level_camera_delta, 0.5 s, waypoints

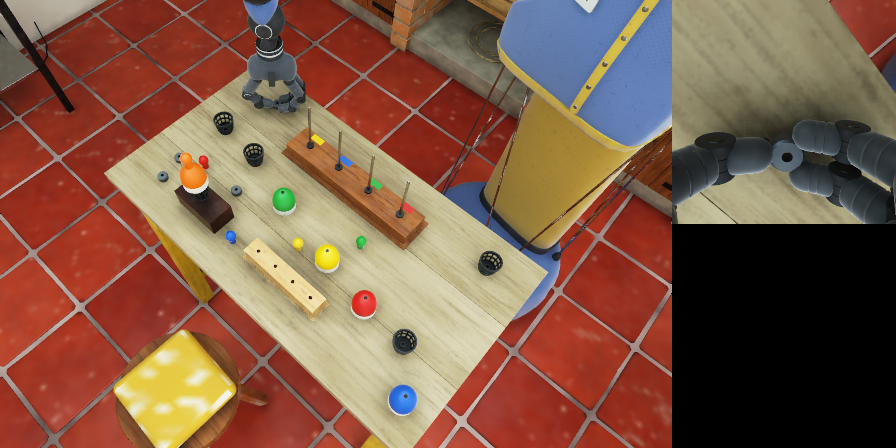R -127 982 859, 0 100 0, 100 0 5, 11, tips 0 -19 158, 15 15 160, -15 15 160. Base. Camera 992, 2 88 47, 100 -2 0

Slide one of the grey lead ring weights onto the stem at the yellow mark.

R521410466500500500489t500505498i500494498m500495498 B500500500
